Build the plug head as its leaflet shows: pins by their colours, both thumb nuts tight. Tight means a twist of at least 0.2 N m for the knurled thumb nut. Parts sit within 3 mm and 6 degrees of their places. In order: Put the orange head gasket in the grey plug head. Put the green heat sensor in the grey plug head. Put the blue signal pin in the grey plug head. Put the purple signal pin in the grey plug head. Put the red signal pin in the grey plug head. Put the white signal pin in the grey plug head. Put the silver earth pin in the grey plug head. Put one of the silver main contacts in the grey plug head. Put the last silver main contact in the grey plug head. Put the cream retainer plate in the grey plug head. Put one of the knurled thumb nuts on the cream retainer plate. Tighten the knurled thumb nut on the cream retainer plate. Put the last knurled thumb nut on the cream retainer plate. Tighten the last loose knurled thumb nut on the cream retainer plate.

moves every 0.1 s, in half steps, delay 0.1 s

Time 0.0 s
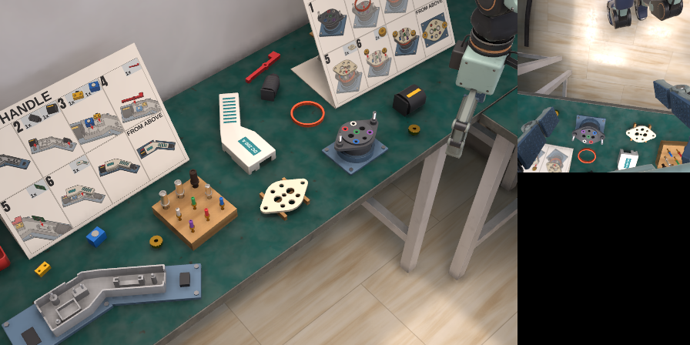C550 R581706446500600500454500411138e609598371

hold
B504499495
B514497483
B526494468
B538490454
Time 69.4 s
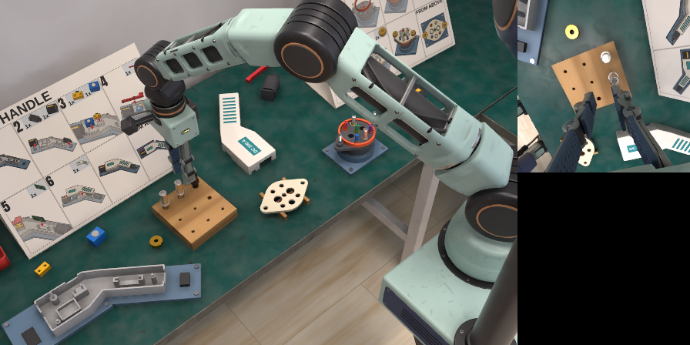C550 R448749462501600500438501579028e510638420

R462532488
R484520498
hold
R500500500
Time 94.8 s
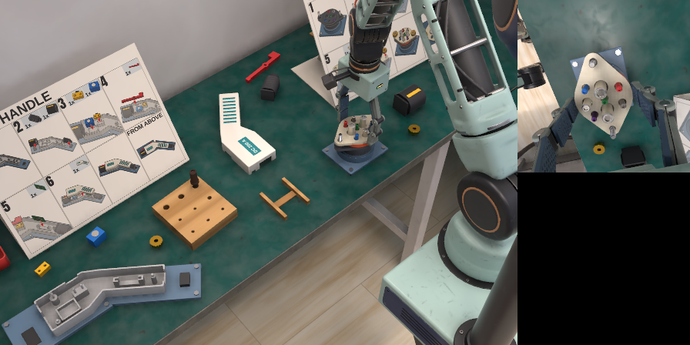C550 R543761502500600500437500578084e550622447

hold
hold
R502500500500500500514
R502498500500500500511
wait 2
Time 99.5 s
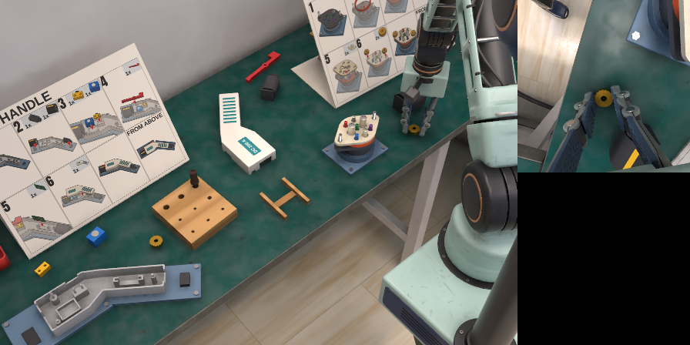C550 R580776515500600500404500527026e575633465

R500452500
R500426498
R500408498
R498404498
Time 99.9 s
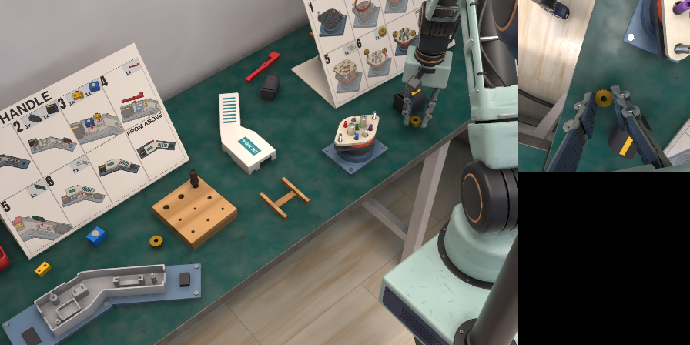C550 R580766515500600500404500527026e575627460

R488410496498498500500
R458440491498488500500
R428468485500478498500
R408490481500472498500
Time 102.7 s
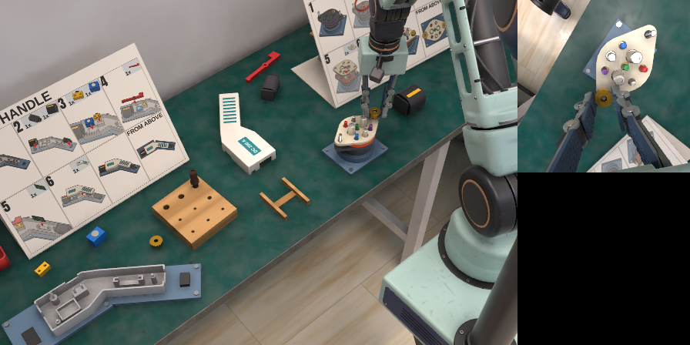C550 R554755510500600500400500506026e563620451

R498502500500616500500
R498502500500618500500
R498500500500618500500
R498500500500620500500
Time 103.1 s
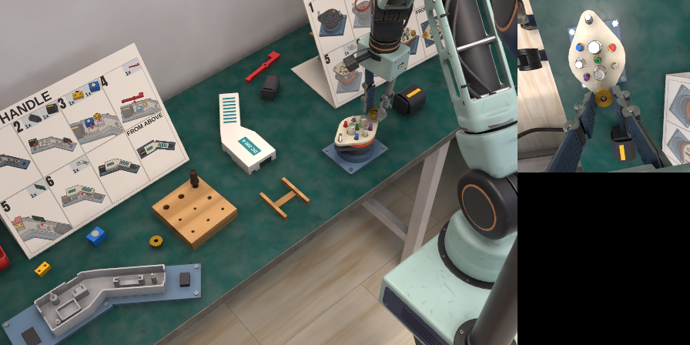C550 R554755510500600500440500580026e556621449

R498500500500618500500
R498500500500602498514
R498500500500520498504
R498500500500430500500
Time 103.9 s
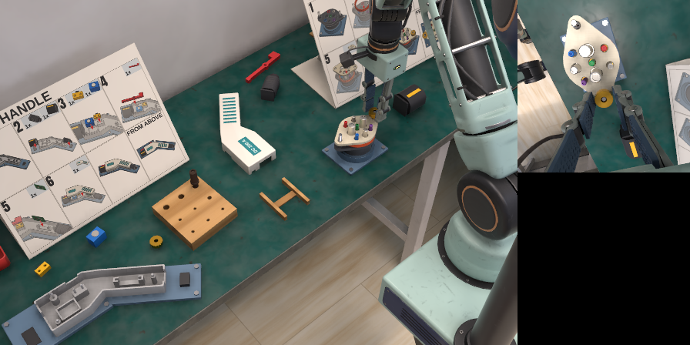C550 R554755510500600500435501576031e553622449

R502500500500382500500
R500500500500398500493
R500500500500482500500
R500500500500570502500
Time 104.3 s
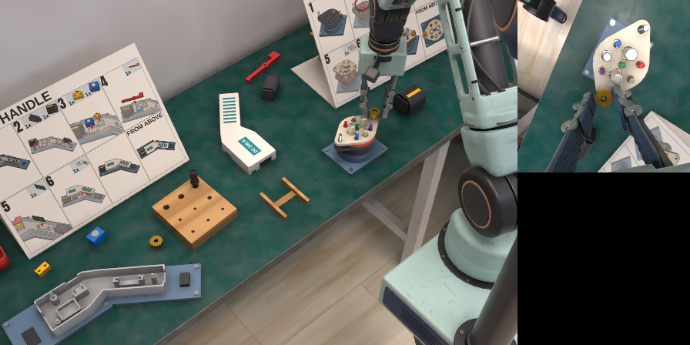C550 R554755510501600500401501513030e562620450

R498500500500612502500
R498500500500620500500
R498500500500618500496
R500500500500620500500e466508492
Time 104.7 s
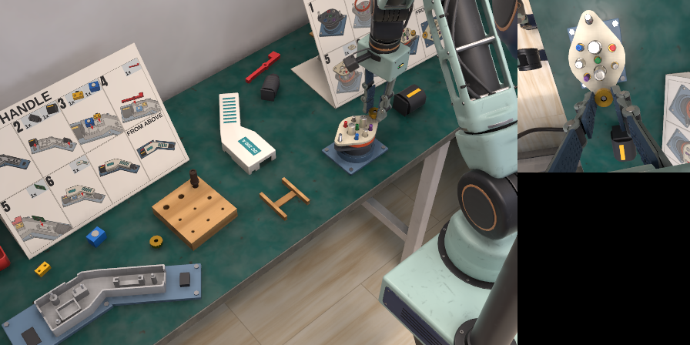C550 R554755510500600500440500580026e555621449

R500500500500618500500
R500500500500600500514
R500498500500518500504
R500498500500430498500
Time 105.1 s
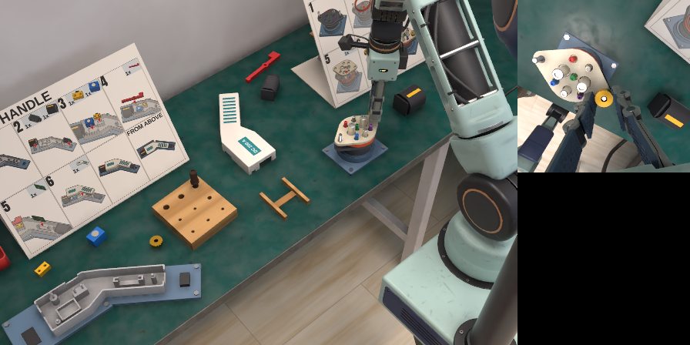C550 R554755510499600500509500600028e548623447

R502500500500388498500
R500502500500382500500
R500500500500382500500
R502498500500382500500
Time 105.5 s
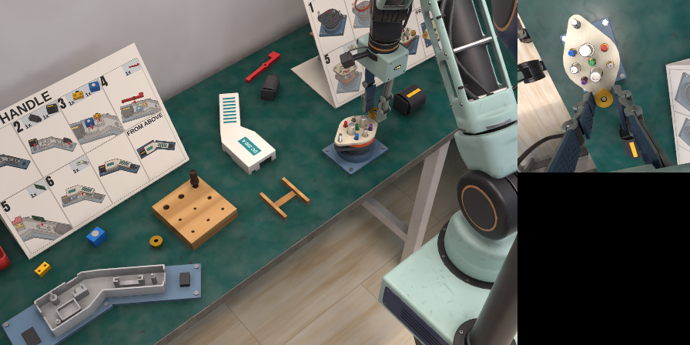C550 R554755510500600500435500576030e554622449

R500500500500382500500
R500500500500398500493
R498500500500482500500
R498500500500572500500
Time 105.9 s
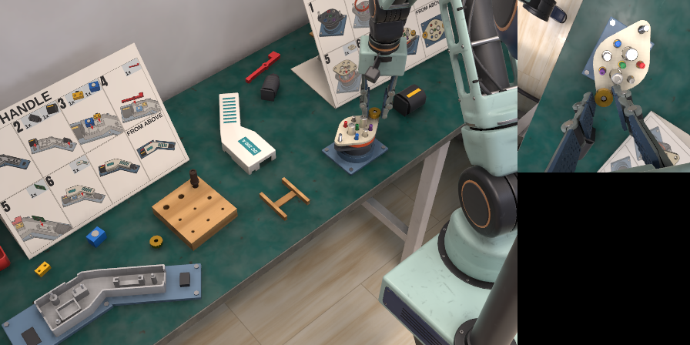C550 R554755510501600500401501511027e562620450

R498500500500612500500
R498500500500618500500
R498500500500620500500
R498502500500618500500
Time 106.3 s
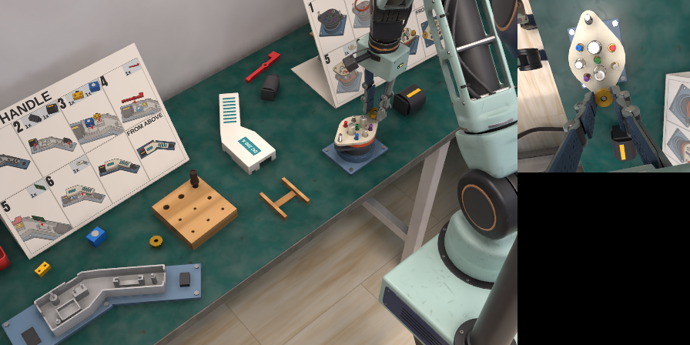C550 R554755510500600500440501580026e555621449

R498502500500618500500
R498502500500604500505
R498502500500518500500
R498500500500428500500
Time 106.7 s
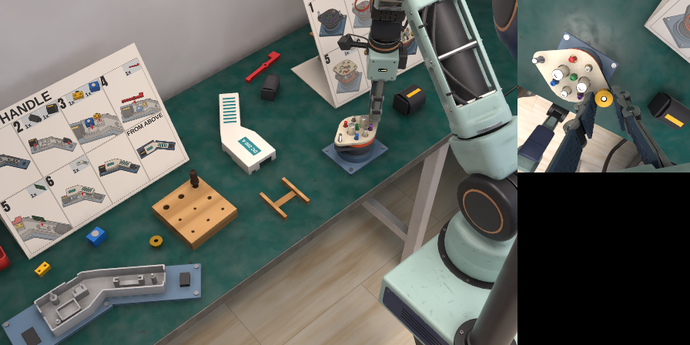C550 R554755510500600499511501599030e547624447

R502498502500390500500
R502500500500382500500
R500502498500380500500
R502500500500382500500
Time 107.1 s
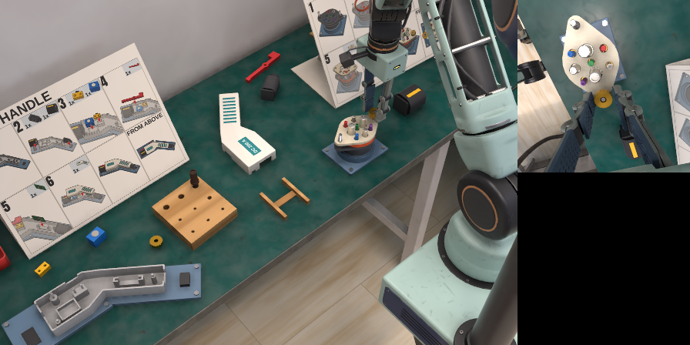C550 R554756510500600499435501576031e553622449

R502498500500382500500
R500500500500398502493
R500500500500482502500
R500500502500572500500
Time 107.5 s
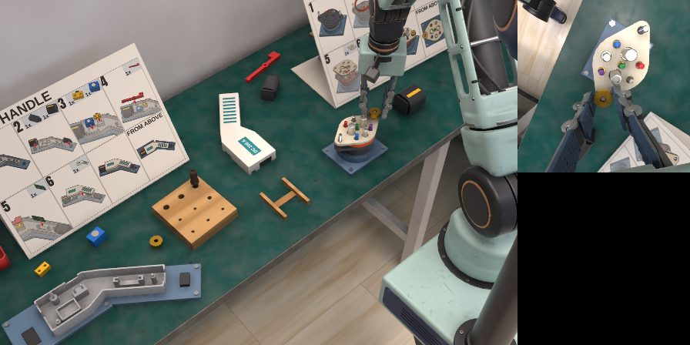C550 R554755510500600500401500511027e562621451

R498500502500612500500
R498500502500618500500
R498500500500620500497
R498500500500620500500
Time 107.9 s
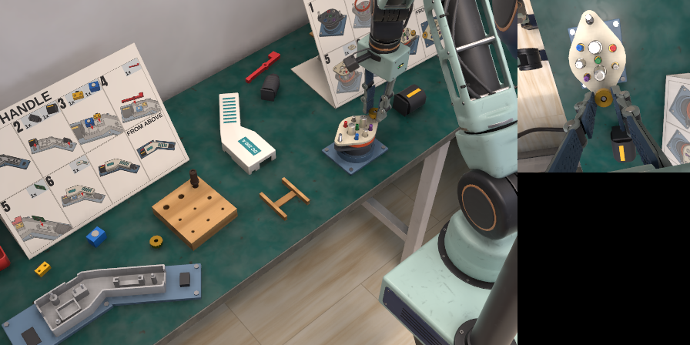C550 R554755510500600499439501580026e555622449

R500500500500618500500
R500500500500602498505
R498500500500518498500
R498500500500430500500
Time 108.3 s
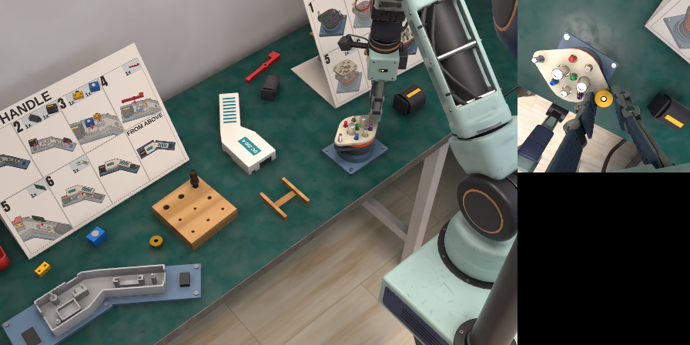C550 R554756510500600499510501599029e547624447

R504500502500390500500
R502500500500380500500
R500500498500382500500
R500500500500382500500e550490509
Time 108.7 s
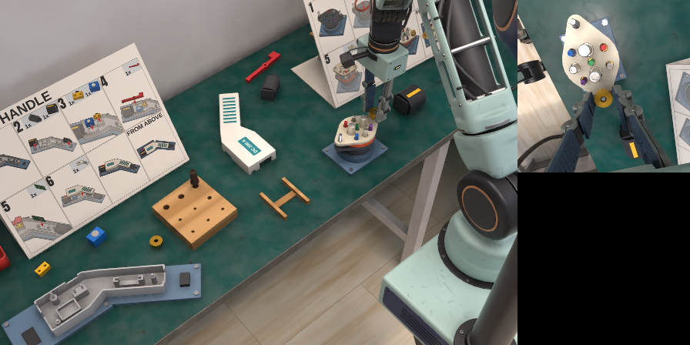C550 R554756510500600499435501576031e553622449

R500500500500382500500
R500498500500398500493
R500498500500480502500
R500500500500572502500
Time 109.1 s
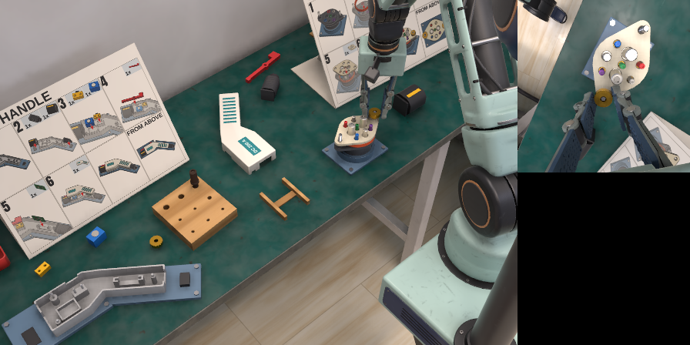C550 R554755510501600500401501510026e563621451

R498500500500614500500
R500500500500620500500
R500500500500618500497
R500500500500618500500
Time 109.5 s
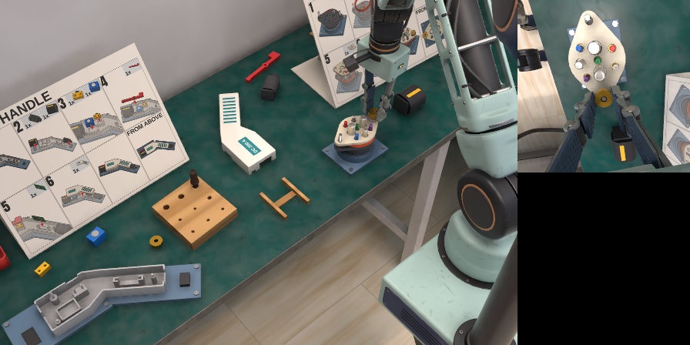C550 R554756510500600500440500580026e556621449

R500500500500618498500
R500500500500602498504
R500500498500518500500
R500500498500428500500
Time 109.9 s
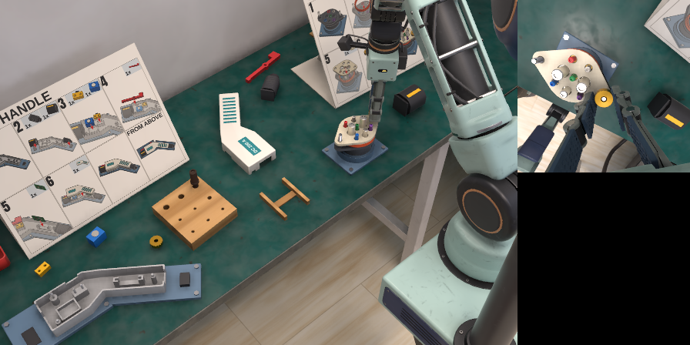C550 R554756510500600500511500599029e547624447

R502500502500388500500
R500500502500380500500
R500500500500380500500
R500500500500382500500
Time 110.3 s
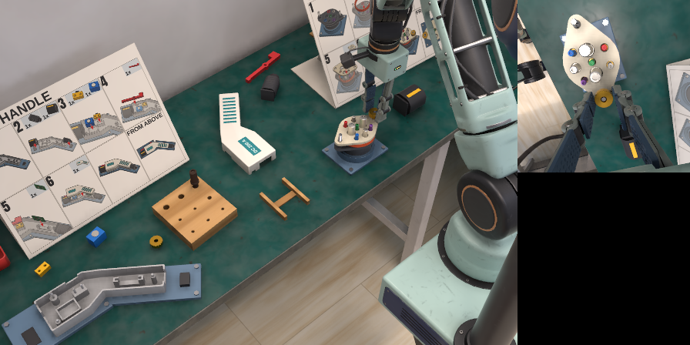C550 R554756510500600500435500576030e554622449

R500500500500384500500
R500500502500390500500
R500500500500430500500
R500500500500476500500
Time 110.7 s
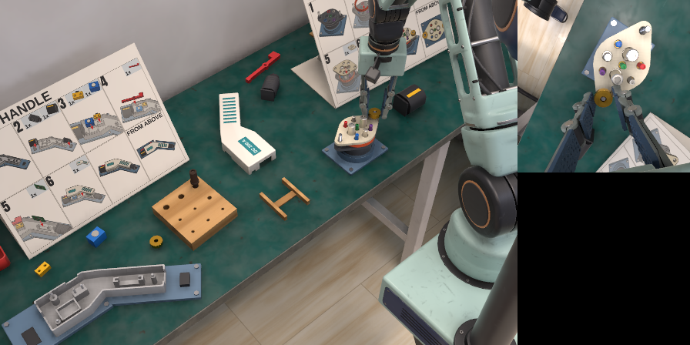C550 R553756510501600500400501504030e562621451

hold
hold
R500500500500550500493
R500500500500600500500
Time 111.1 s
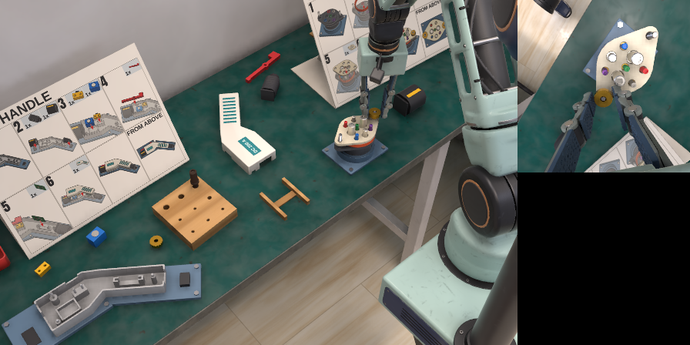C550 R553756510501600500400501504030e563621451

R498500500500620500500
R498500500500618500500
R498500500500618500500
R498500500500620500500
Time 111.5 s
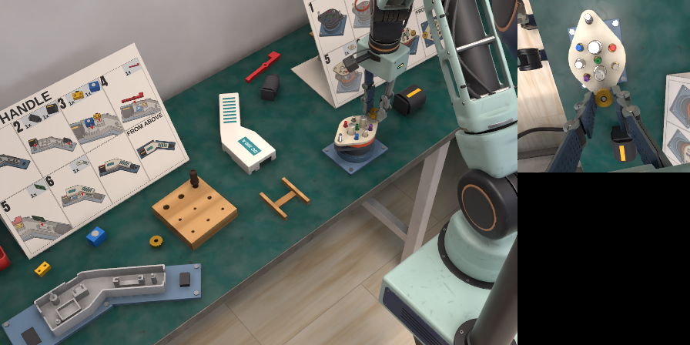C550 R554756510500600499440501580026e555622449

R498500500500618500500
R498500500500602500515
R498500500500518498504
R500500500502430498500
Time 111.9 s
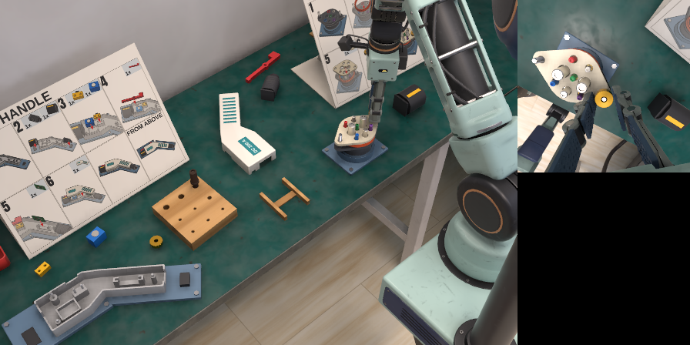C550 R554756510499600499511501599032e547624448

R502500500500388500500
R502500500500382500500
R500500500500382500500
R500498500500380500500
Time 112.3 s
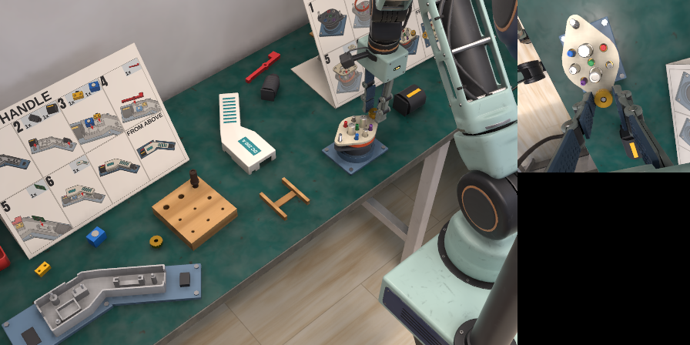C550 R554756510500600500435500576031e553622449

R502498500500382500500
R502500500500400500493
R500500500500482500500
R498500500500572500500
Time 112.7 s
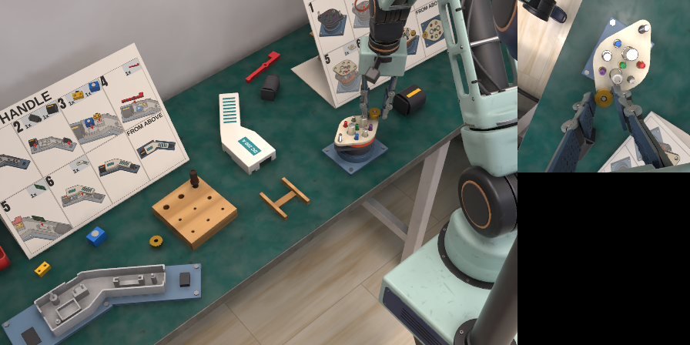C550 R554756510501600500401501511027e562621451

R498500500500612500500
R498500500500618502500
R498502500500618500496
R498502500500618500500
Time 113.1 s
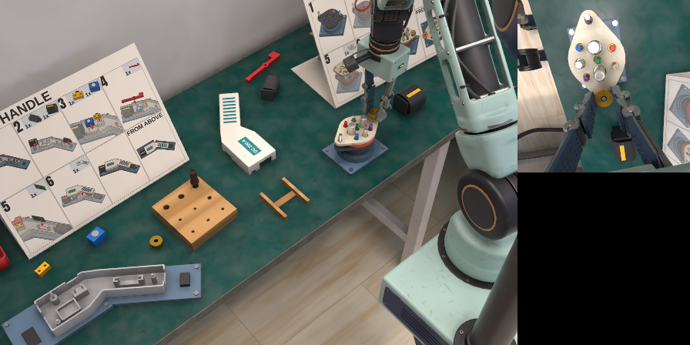C550 R554756510500600500440500580026e555622449

R498502500500618500500
R498502500500602500514
R498502500500518500504
R500502500500430500500
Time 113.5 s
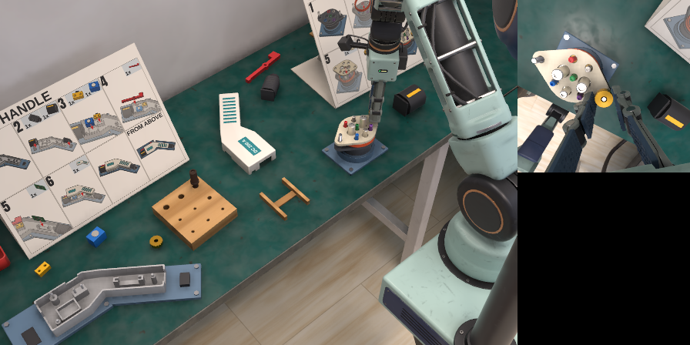C550 R554756510499600500511500599031e547624447

R504498500500388500500
R502498500500382500500
R500500500500382500500
R500500500500380500500
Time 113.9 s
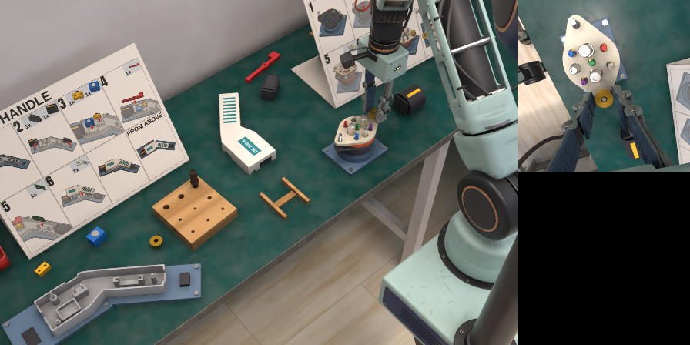C550 R554756510500600499435501576031e553622449

R500500500500382500500
R500500498500398500493
R500500500500482500500
R500500500500570500500e486502496
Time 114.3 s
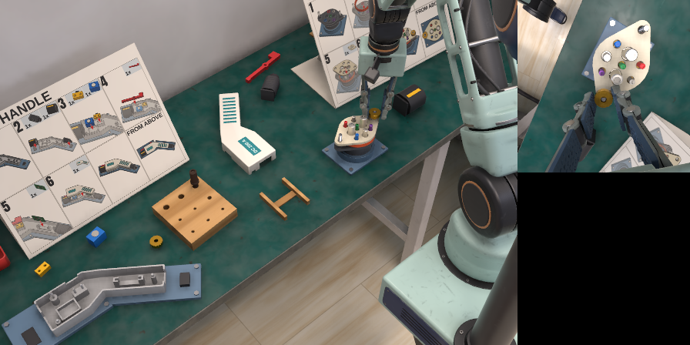C550 R554756510501600500401501511027e561621451

R500500500500612500500
R500500500500618500500
R500500500500618500497
R500500502500618500497
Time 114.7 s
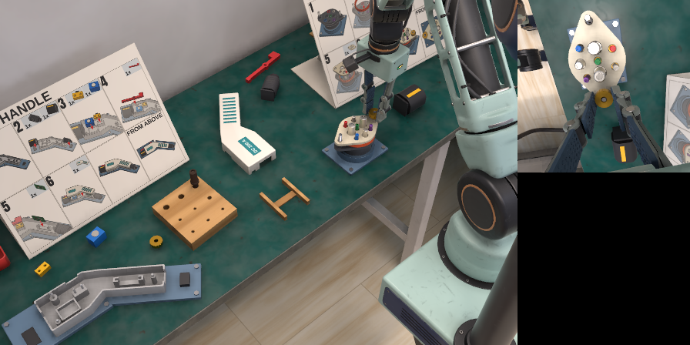C550 R554756510500600499440501580026e556622450

R500500502500618500497
R500500500500602498504
R500500500502518498500
R500500500502430498500
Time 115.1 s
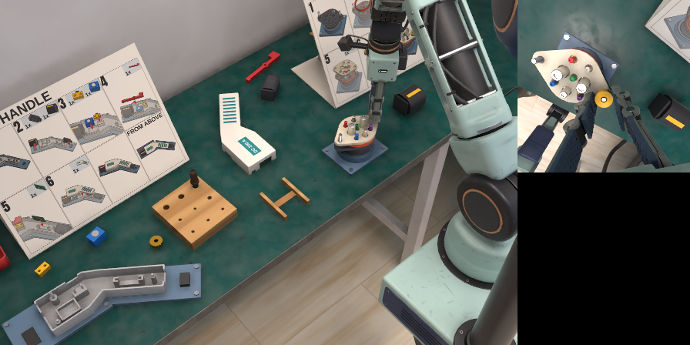C550 R554756510499600499509501600026e548624448

R500500500500388500500
R500500498500382500500
R500500500500382500500
R500498500500382500500
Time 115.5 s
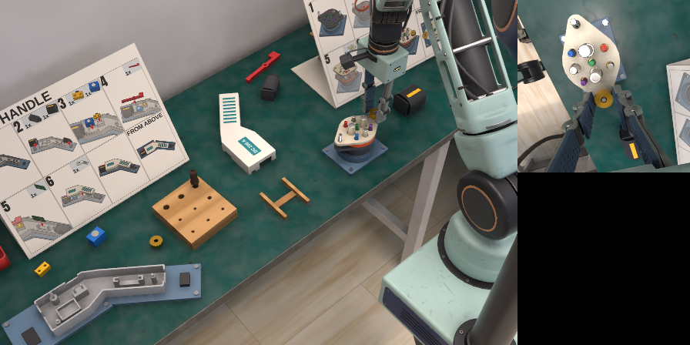C550 R554756510500600500435500576030e554622449

R500500500500382500500
R500500500500398500493
R500500500500482500500
R500498502500572500500
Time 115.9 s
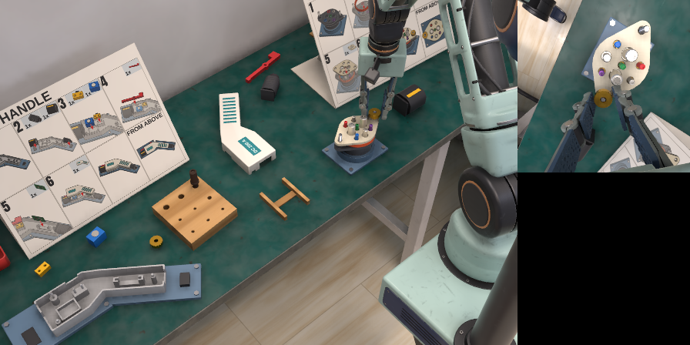C550 R553756510500600500401500511028e562621451

R498500500500612500500
R498498500500618500500
R498498500500618500500
R498498500500620500500
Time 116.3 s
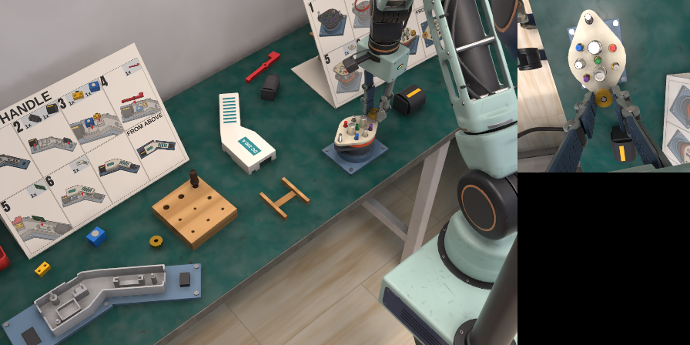C550 R554756510500600500439501579026e555622449

R498498500500620500500
R498498500500604500505
R498500500500518500500
R498500500502428500500
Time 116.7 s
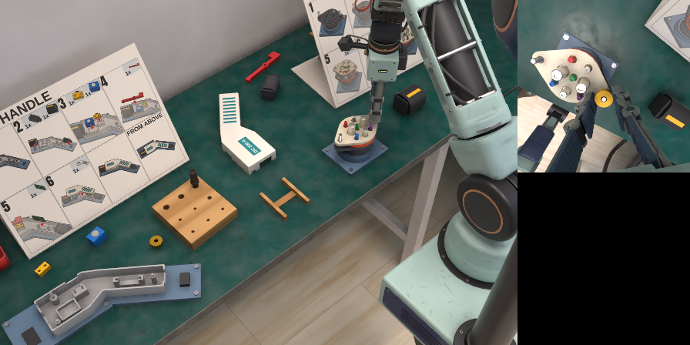C550 R554756510500600499511501599029e547624448

R504500500502388500500
R502500498500382500500
R500500500500382500500
R500500502500382500500
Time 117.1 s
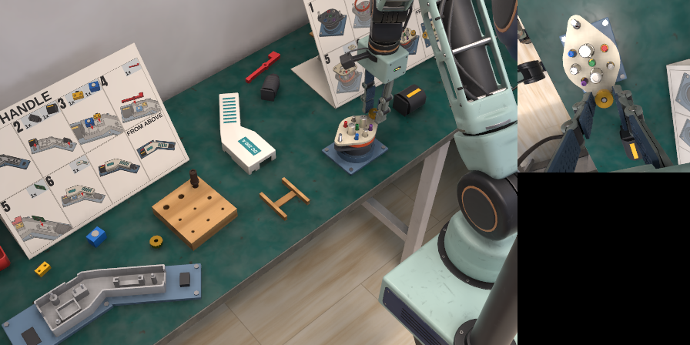C550 R554756510500600500435500576031e554622449

R502500500500380500500
R502500498500396500493
R500498498500482500500
R500500500500572500500
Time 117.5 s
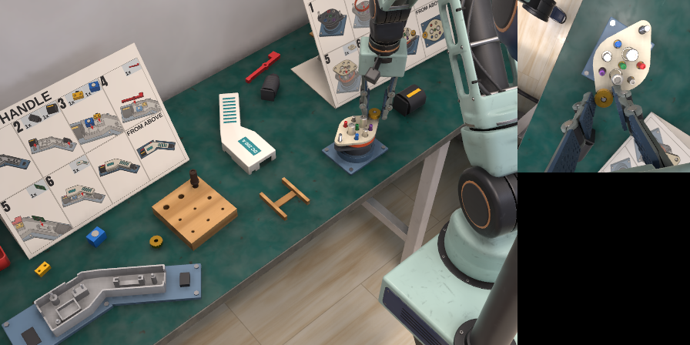C550 R554756510500600500401500511027e562621451

R500500500500612500500
R500500500500620500500
R500500500500620500497
R500500500500620500500
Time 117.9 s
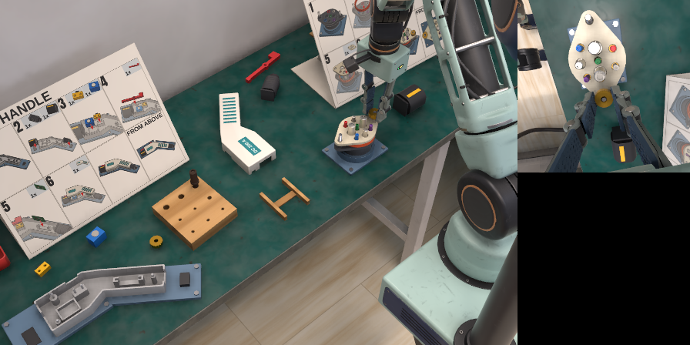C550 R554756510500600500431500572026e555622449

R500502500500620500500
R500502500500602498505
R500502500500518498500
R500500500500428500500
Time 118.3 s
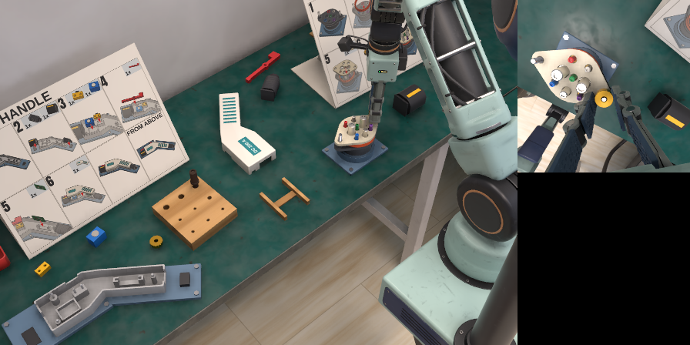C550 R554756510500600500511500599031e546624447

R502498500500388500500
R500498500500382500500
R498500500500380500500
R500500502500382500500
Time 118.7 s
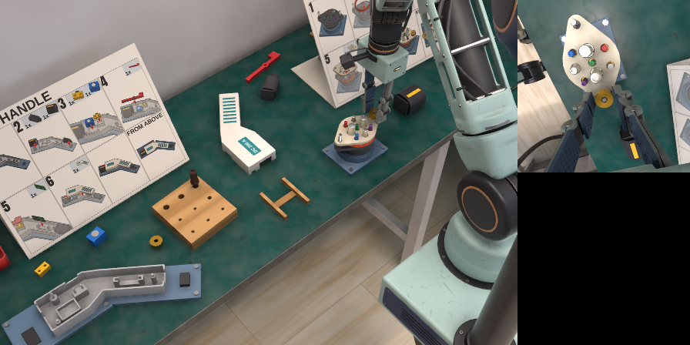C550 R554756510500600500435500576031e553622449

R502500500500382500500
R500500498500390500500
R500500500500432500500
hold
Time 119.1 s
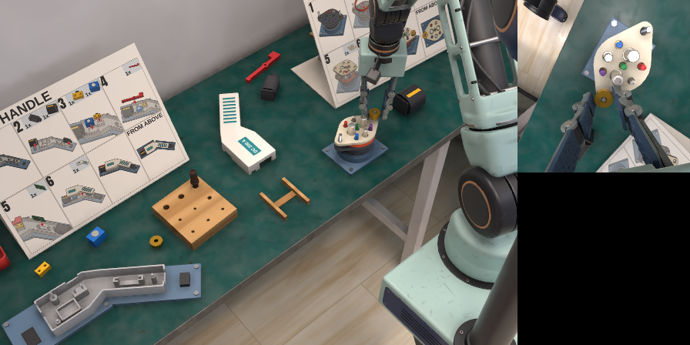C550 R553756510500600500400500503031e562621451

hold
R500500500500500500500
hold
R500500500500508500493
R500500500500550500500
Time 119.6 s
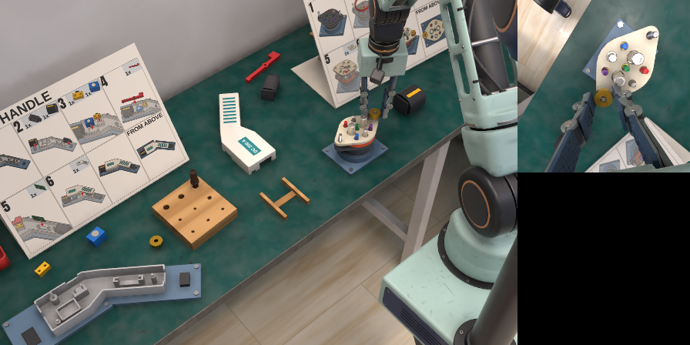C550 R553756510501600500400501499031e563621451

R500500498500594500500
R500500500500614500500
R500500500500618500500e466506494
R500500500500620500497
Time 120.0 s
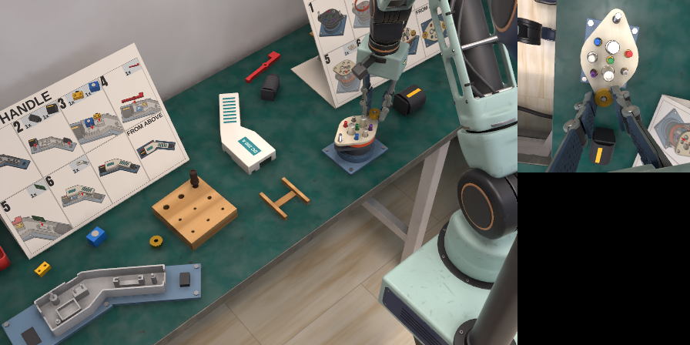C550 R554756510500600500417500555026e557622450

R500500500500618500500
R498500500500618500500
R498500500500602500505
R498500500500518500500
